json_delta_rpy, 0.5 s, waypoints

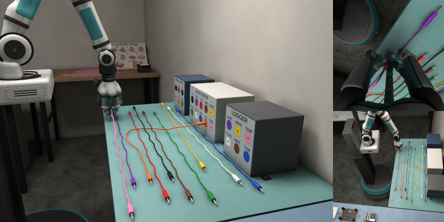R 400 59 36, 2 11 -99, 92 -40 -3, 6, tips 0 -11 143, 12 -5 143, 6 7 142, -5 12 144, -13 -7 144. Base. Camera 235 -1131 393, 33 90 -29, 94 -35 -1

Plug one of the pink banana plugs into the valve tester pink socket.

{"arm": {"position": {"x": -2.6, "y": -27.7, "z": 23.8}, "thumb": {"thumb_x": 0.0, "thumb_y": 15.3, "thumb_z": -10.6}, "index": {"index_x": -23.9, "index_y": 8.2, "index_z": -18.8}, "middle": {"middle_x": -14.9, "middle_y": -19.1, "middle_z": -18.4}, "ring": {"ring_x": 13.2, "ring_y": -24.1, "ring_z": -20.2}, "little": {"little_x": 25.9, "little_y": 12.6, "little_z": -21.2}}, "base": {"forward": 0.1, "left": 0.0, "turn_left": 0.0}}
